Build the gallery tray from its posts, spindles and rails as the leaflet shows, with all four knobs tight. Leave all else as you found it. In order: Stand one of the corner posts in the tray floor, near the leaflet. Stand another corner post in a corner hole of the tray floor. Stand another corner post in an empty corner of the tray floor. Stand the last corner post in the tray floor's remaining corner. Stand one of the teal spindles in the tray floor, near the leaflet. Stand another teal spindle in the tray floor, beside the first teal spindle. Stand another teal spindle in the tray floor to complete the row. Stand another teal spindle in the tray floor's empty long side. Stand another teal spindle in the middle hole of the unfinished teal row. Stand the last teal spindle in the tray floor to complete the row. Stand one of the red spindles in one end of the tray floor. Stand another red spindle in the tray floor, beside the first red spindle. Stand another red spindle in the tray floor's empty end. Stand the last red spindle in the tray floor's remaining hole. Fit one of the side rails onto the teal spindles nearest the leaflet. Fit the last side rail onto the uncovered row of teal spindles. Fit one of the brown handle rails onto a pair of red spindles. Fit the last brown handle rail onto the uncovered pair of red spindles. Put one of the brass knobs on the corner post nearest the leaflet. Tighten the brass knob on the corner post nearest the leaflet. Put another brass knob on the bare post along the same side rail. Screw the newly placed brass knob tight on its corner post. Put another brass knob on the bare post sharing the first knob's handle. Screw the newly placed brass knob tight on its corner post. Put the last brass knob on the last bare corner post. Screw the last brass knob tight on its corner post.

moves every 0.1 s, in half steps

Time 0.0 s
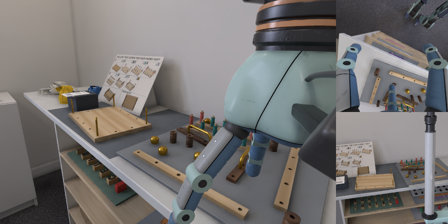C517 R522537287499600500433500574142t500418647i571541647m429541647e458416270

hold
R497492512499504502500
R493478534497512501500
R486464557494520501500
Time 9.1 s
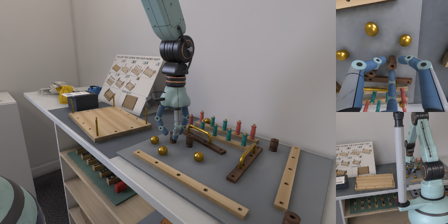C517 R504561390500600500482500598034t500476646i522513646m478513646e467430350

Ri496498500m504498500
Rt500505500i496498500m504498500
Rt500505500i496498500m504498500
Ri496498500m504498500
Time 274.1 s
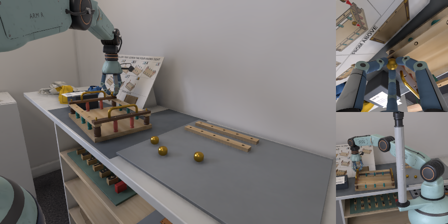C517 R432549479500600499445499416022t500481646i517509647m484510646e430473393

R500500500500610500500t500508497i490496495m508494496
R500500500502612501500i489495495m509493496
R500500500502610501500t500509496i488495494m509493495
R500500500499610502500
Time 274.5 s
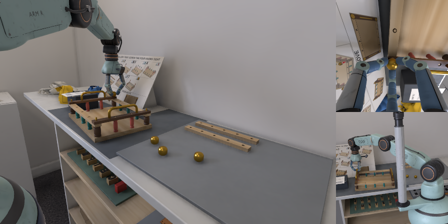C517 R432549479500600500401500484022t500482646i517509646m484510646e430472393

R500500500499610502500
R500500500500612500500
R499500502500612500500
R499500502502612501500t500507497i489498495m507492496
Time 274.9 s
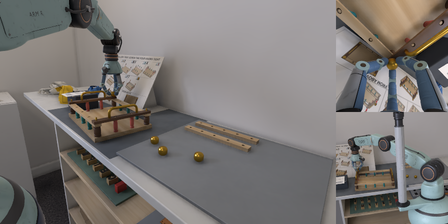C517 R432549479500600500422500563021t500482646i517509646m484510646e430472393

R500500500502612501500t500508497i487496495m508492496
R500500500499612502500
R499500502499610502500
R501500503502610501500
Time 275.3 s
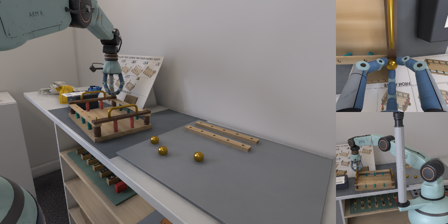C517 R432549479500600500495500600021t500482647i516509646m483509646e430472393

R502500501502610501500
R502500501500612500500
R502500501499612502500
R500500500502610501500
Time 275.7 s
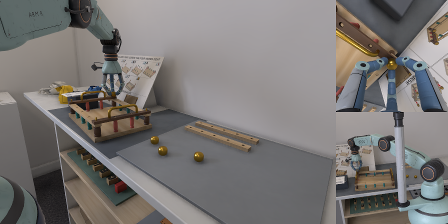C517 R432549479500600500571500571021t500481647i516509647m483509646e430472393

R500500500500610500500
R500500500500612500500
R502500501500610500500
R500500500502610501500
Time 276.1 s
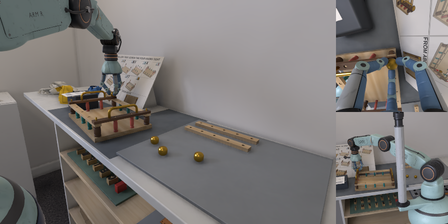C517 R432549479501600500600499505021t500481647i516509647m483509646e429473393

R500500500502610501500
R500500500499612502500t500509496i489496495m510494495
R500500500499612502500
R500500500500610500500
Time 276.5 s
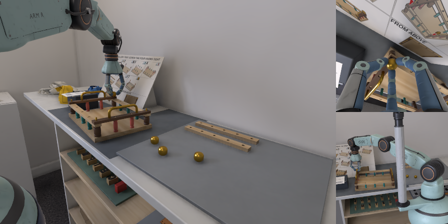C517 R432549479500600499563500422021t500482647i516509647m483509646e430473393

R500500500500604500500
R500500500500564500500
R500500500500522500500
hold
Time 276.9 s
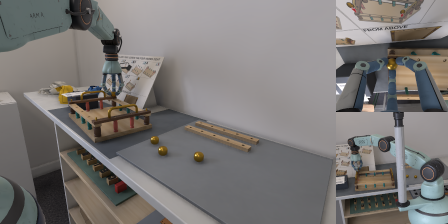C517 R432549479500600499519499402021t500482646i516509647m484510646e430473393

hold
R500498500t500508497i490496495m508493496
R500494500501492498500t500503499i495498498m504497498
R500490500501454498500t500499500i501500500m500501500
R500486500501412498500t500497500i502501500m498502500
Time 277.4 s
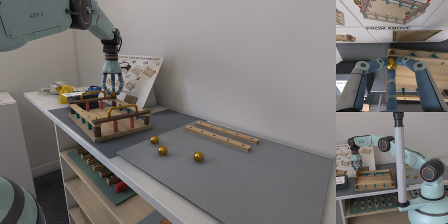C517 R432549479500600499533499406023t500481647i516510647m482510647e430473393

R500488500501390498500t500497500i503501500m498503500
R500496500500386500500t500497500i503502500m498501500
R500500500500386500500t500498500
R500502500500388500500
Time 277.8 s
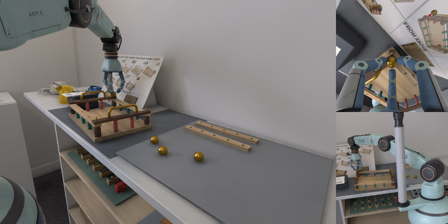C517 R432547479500600500593500462029t500478647i519511647m481512647e430471392

R500500500501386498500
R500500500501388498500m499500500
R500498500500388500500
R500500500498386499500
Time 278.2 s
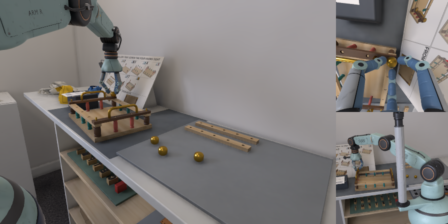C517 R432547479500600501589500545030t500477647i520512647m480512647e430471392

R500500500498386499500
R498500499500386500500
R500500500500386500500
R501500498501386498500
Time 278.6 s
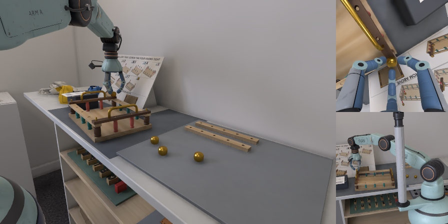C517 R432547479500600500523500597030t500477647i520512647m480512647e430471392

R500500500501386498500
R500500500500386500500
R500502500498386499500
R500500500498388499500
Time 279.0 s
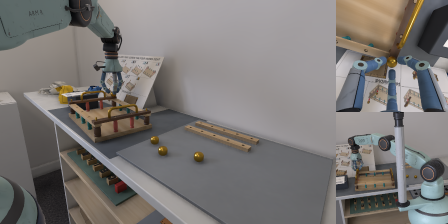C517 R432547479499600500442500581030t500477647i520512647m480512647e430471392

R500500500500386500500
R500502500501386498500
R500504500501388498500
R500508500500386500500
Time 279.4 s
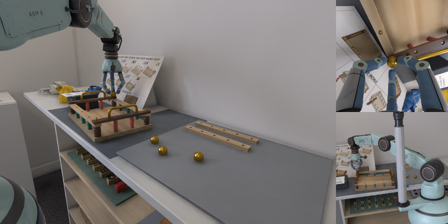C517 R432548479500600500400500509030t500477647i520512647m480512647e430472393

R500510500498388499500
R500510500501394498500
R500506500501434498500
hold
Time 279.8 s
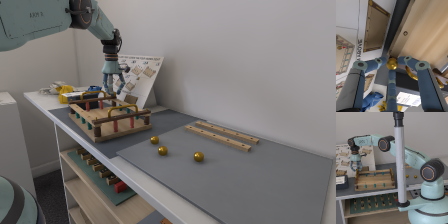C517 R432549479500600500417500444030t500477647i520512647m480512647e430473393

hold
R499500502500500500500
hold
hold
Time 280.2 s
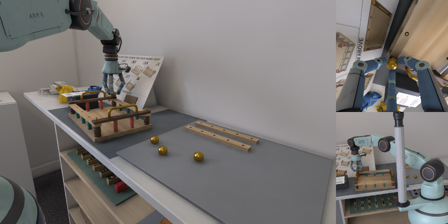C517 R432549479500600499420500441030t500477647i520512647m480512647e429473393

Rt500505500i495497500m505497500
hold
Rt500505500
Rt500501499i498499499m501499499
Rt500506497i491495495m508495496
Rt500512494i484491491m515491491
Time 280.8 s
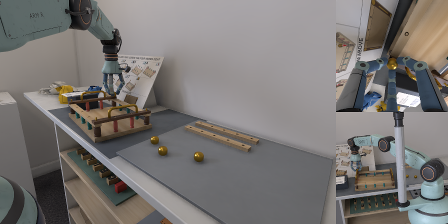C517 R432549479500600499420500441024t500481647i518510647m483510647e429473393

R500500500500508500500t500516493i479488488m520489489
R500500500500544500500t500513494i483490491m516491491
R500500500502582501500t500510496i486492493m513492494
R500500500502598501500t500511495i485491492m514492493
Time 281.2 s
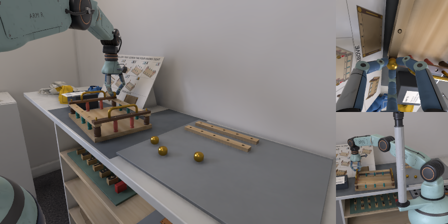C517 R432550479500600499408500461021t500482646i517509647m484509646e430472393

R500500500499602502500t500512494i483491490m515490491
R500500500499604502500t500514493i481490489m517489489
R500500500502602501500t500515493i480489489m518489489
R500500500502602501500i480490489
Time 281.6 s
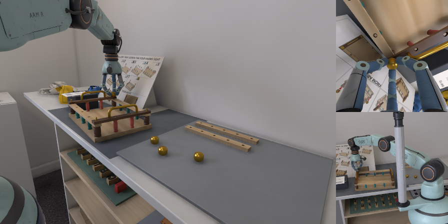C517 R432550479500600500410500544020t500482646i517508646m485509646e430472393

R500500500500604500500
R500500500500604500500
R499500502500604500500
R499500502500602500500
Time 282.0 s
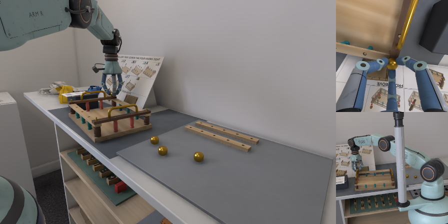C517 R432550479500600500468500595020t500482646i516509646m485509646e430472393

R499500502500602500500
R499500502502604501500
R499500502502602501500
R500500500500602500500
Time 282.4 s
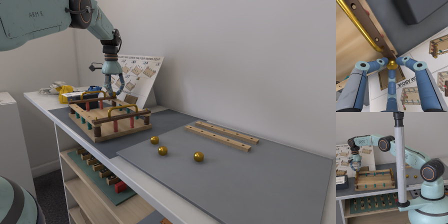C517 R432550479500600500535500594020t500482646i516509646m484509646e430472393

R501500503499602502500
R501500503499604502500
R501500503500596500500t500513494i482492491m516490491
R499500502501560498500t500515493i480491490m518489490
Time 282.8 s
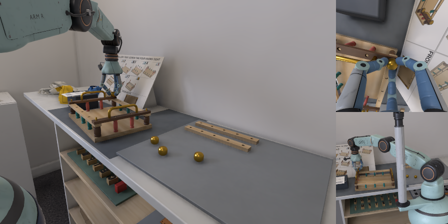C517 R432550479500600499591501543020t500482646i516509646m485509646e430474393

Ri480491489
hold
R501500503502500501500m517488489
hold
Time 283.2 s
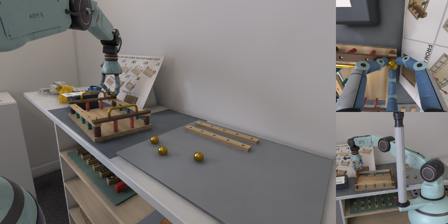C517 R432550479500600499597500526021t500482646i517509646m485510646e430473393

hold
Rt500517491i477489486m520486487
R501502503t500521489i472487483m524483483
Rt500522488i472487482m525483482
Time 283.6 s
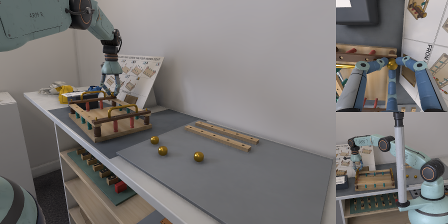C517 R432550479500600499597500526020t500482646i516509646m485509646e430473393

R501504503500506500500
R501504503500544500500
R502504501500584500500
R502504501500602500500
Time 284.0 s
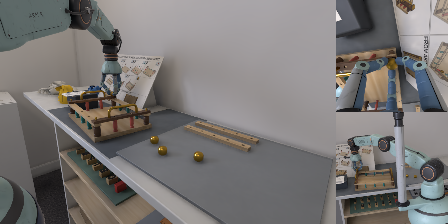C517 R432550479500600500600500494020t500482646i516509646m485510646e430473393

R501504503500598500500
R501504503500562500500
R502504501500524500500i471489481m523481482
R502504501
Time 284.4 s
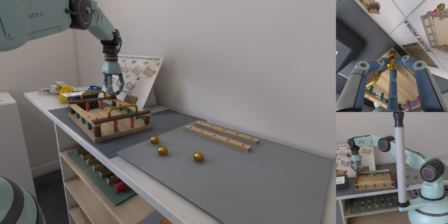C517 R432550479500600500586500449020t500482646i517507646m486512646e430473393

Ri470491482m522478482
R502504501500506500500
R502504501500532500500
R502504501500556500500
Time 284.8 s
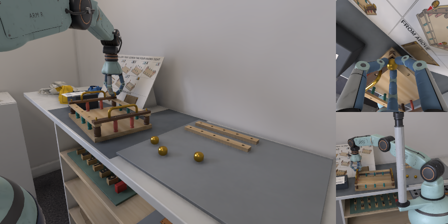C517 R432550479500600500581500441020t500483646i517505646m486512646e430473393

R502504501500544500500i469494482m521476482
R502504501500518500500i468496482m521474481
Ri467497482m520472481
hold
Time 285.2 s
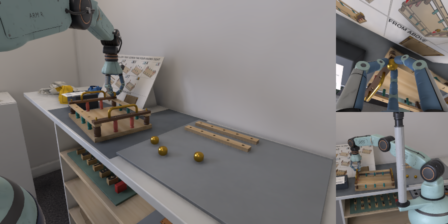C517 R432550479500600500567500426020t500483646i518504646m487514646e430473393

R503504499498506499500t501521488i467499482m519471481
R503504499498528499500
R503504499500550500500
R503504499500538500500t501521488i467499482m518470481
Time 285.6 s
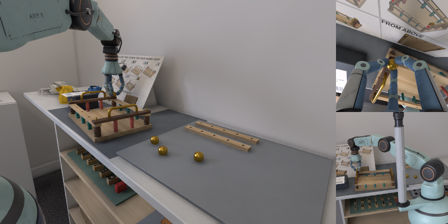C517 R432550479500600500552500415020t500483646i517506646m487513646e430473393

R501504498500516500500
Rt501521488i467500482m517469480
hold
Rt501516492i474498487m516476486
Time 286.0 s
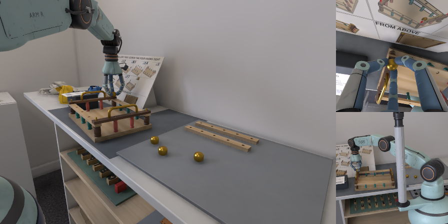C517 R432550479500600500547500412020t500483646i516506646m487513646e430472393

R500502500t500506498i492499497m506493497
Rt500499500i501500500m500501500
Rt500497500i503501500m498502500
Rt500495500i504502500m496502500
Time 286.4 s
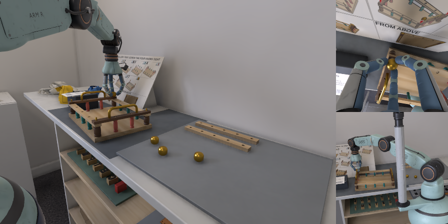C517 R432550479500600500546500411024t500480646i519506646m486515646e430473393

Ri503502500
Rm497501500
Ri501503500m497499500
R500496500t500499500i500503500m497498500
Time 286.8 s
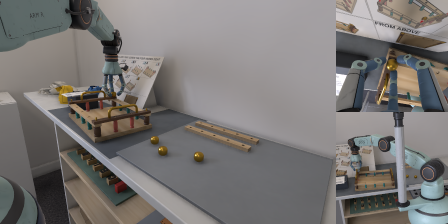C517 R432550479500600500546500411031t500477646i522509646m482515646e430473393

R501474498500498500500i500503500m497497500
R504448493500494500500t500499500i500502500
R516430474500478500500t500499500m498499500
R529426452500460500500i500501500
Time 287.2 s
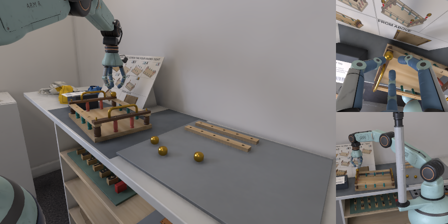C517 R434541477500600500553500415033t500476646i521511646m479513646e431465390

R543448430500440500500
R553476415498426499500
R557496411498420499500
R559502409500418500500
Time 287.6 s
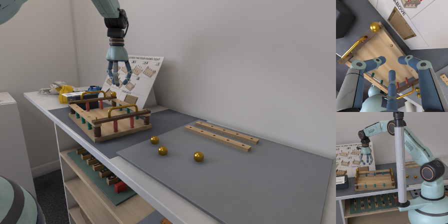C517 R446534457500600500591500460034t500475646i521512646m478513646e437442377

R557504408498418499500
R558504406498416499500
R557504408498416499500
R559502409498418499500
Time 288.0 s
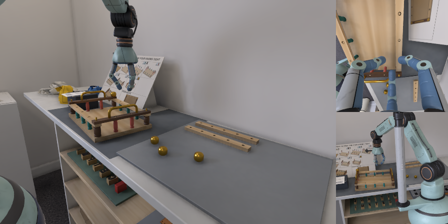C517 R458534437500600501598500521034t500475646i521512646m478513646e442429363

R557502411498418499500
R556504410498418499500
R556504410498418499500
R559504409498416499500
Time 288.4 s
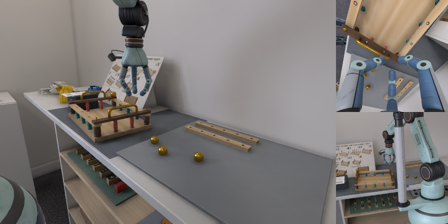C517 R471535417500600501567500574034t500475646i521512646m478513646e446421351

R559504409498418499500
R559504409498418499500
R557508411497418498500
R554518413497420498500
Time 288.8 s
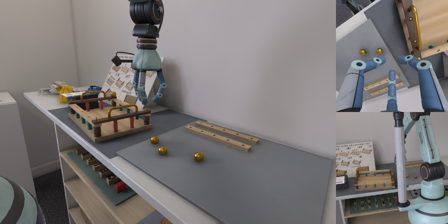C517 R482536399499600500519500598034t500475646i521512646m478513646e449417340

R545544431498434499500
R532572452498454499500
R517582476498476499500
R506576494498492499500
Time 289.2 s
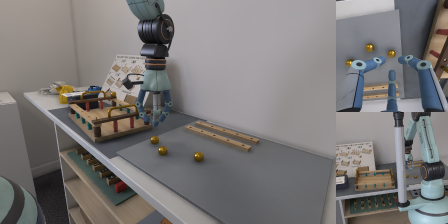C517 R489549388499600500483500599034t500475646i521512646m478513646e455420342

R500558500
R500536500
R500518500
hold
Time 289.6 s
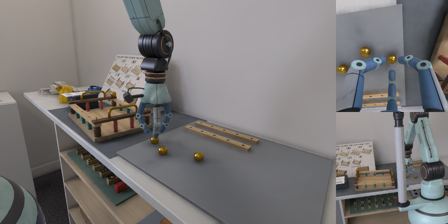C517 R489558387499600499482501598034t500475646i521512646m478513646e459424347

hold
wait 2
R500514500
R500530500
R500532500
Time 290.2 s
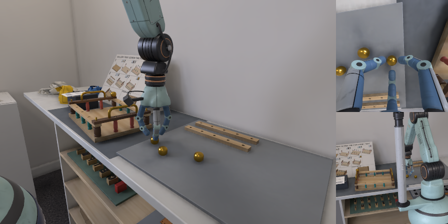C517 R489561388499600499482501598034t500475646i521512646m478513646e460426349

R500522500
R500512500
hold
hold
Rt500505500i497498500m503498500
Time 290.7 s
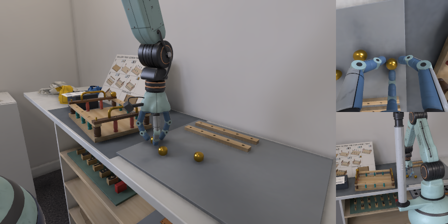C517 R489565388499600499482501598034t500475646i521512646m478513646e462427350

hold
Ri497498500m503498500
Rt500505500i496498500m503498500
Rt500505500m503498500
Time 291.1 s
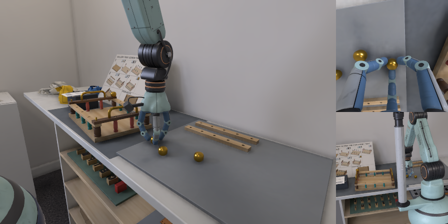C517 R489565388499600499482501598025t500481647i518510646m482511646e462427350

Rt500499500i496498500m503498500
Rt500502499i498499499m502499499
Rt500506497i493496497m507496497
Rt500511495i489493494m511493494
Rt500512495i487492493m513492493
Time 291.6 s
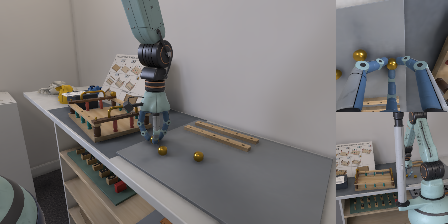C517 R489565388499600499482501598022t500482646i517509646m483510646e462427350

hold
R500496500
R500490500
R500478500
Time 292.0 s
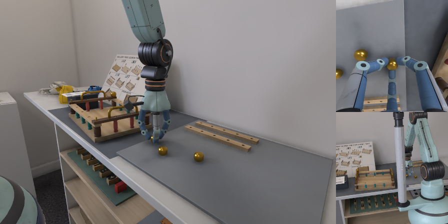C517 R489564388499600499482501598021t500483646i516509646m483510646e461427350

R500468500
R500468500
R500476500
R500488500
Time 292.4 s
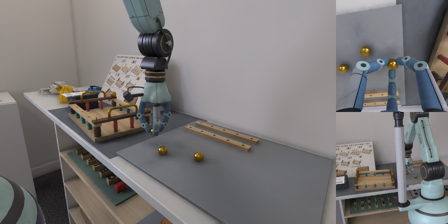C517 R489557388500600499482500598021t500483646i516509646m483510646e459424346

hold
hold
R496488510500482500500
R495476520500462500500
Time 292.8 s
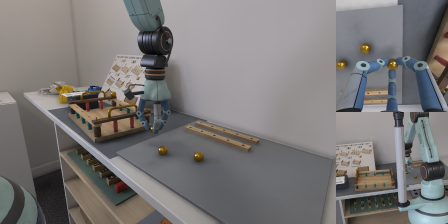C517 R489555389499600499473500596021t500483646i516509646m483510646e458423346

R490476531500442500500
R487480539500424500500
R487482544500416500500
R489482545501416498500
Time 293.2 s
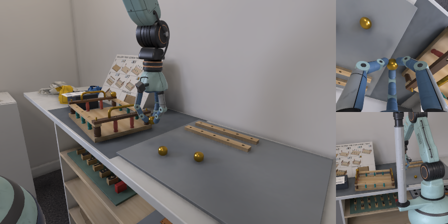C517 R486551398500600499425500567021t500483646i516509646m483510646e456423347

R487482544501416498500
R487482544500416500500
R486480545500416500500
R489480545500416500500
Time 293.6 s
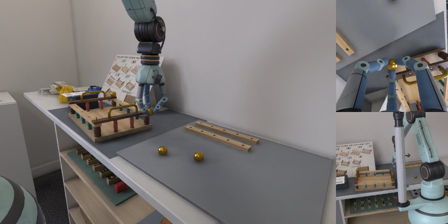C517 R484547408500600500400500509021t500483646i516509646m483510646e454424350

R487482544500416500500
R487482544502414501500
R486482545502414501500
R489482545500418500500
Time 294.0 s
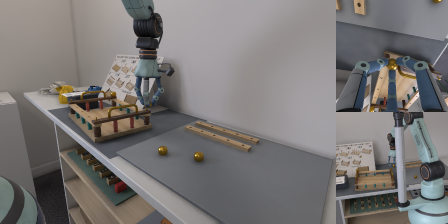C517 R481544416500600500411500454021t500483646i516509646m483510646e452426354

R490486539500428500500
R490494531500438500500
R494506522500458500500
R495516511500478500500
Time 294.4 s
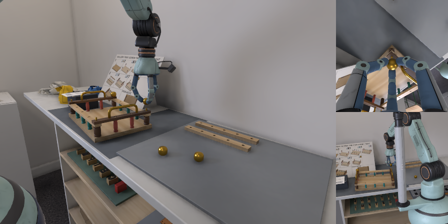C517 R479543423500600499442499419021t500483646i516509646m483510646e452428358

R500512504
R500504500
hold
hold
hold
